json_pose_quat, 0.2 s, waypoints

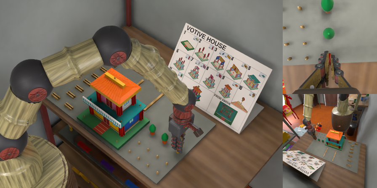R 553 -277 49, 0 0 -100, 100 -7 0, 3. Base. Camera -306 -777 1461, 52 41 -75, 62 -78 0
{"arm": {"position": [0.553, -0.277, 0.049], "rotation": [0.002, -0.731, -0.683, -0.001], "gripper": 0.003}, "base": [0.000, 0.000, 0.000]}

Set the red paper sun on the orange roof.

{"arm": {"position": [0.552, -0.268, 0.107], "rotation": [0.001, -0.731, -0.682, 0.001], "gripper": 0.000}, "base": [0.001, 0.000, 0.000]}
